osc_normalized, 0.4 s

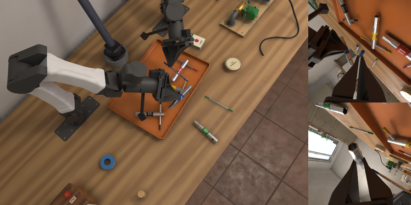R 344 -24 94, 63 67 -38, -72 33 -62, 16. L 245 62 111, 58 -56 -59, 6 76 -65, 5. Camera 583 -318 947, -31 25 -92, 77 64 -9

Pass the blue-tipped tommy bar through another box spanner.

[-0.002, 0.022, 0.031, -0.053, -0.095, 0.057, 0.85, 0.013, -0.026, 0.018, -0.042, -0.006, 0.010, 0.89]
